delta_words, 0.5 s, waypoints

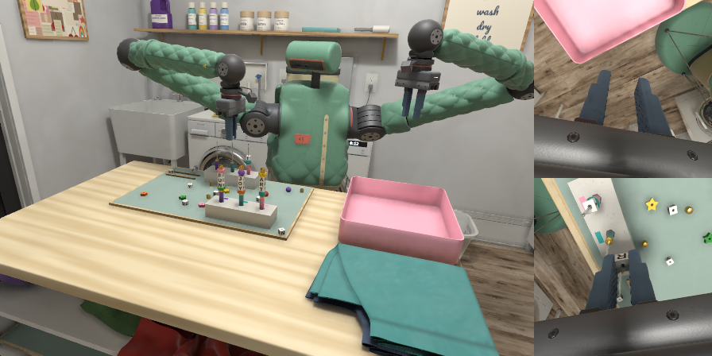R -108 277 1090, -1 100 0, -41 0 -91, 14. L 429 171 1004, 0 100 0, -52 0 85, 27. Camera 1322, 1 36 93, 100 -3 0

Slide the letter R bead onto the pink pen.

R right 60 up 5 away 4 ccw 6 tipright 1 close 5 L right 1 down 1 near 1 tipaway 0
